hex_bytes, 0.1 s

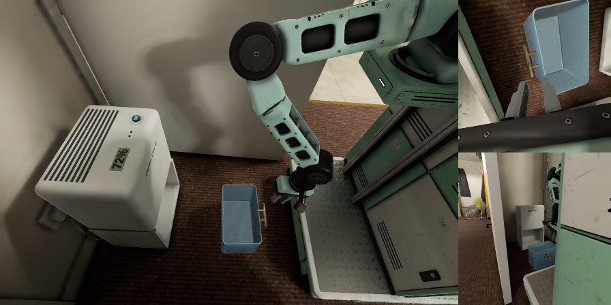R 216 682 306, -24 97 0, -97 -24 -2, 23. Camera 968, 5 80 59, 100 -6 0

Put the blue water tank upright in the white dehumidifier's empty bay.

8017E885F800800800CA7
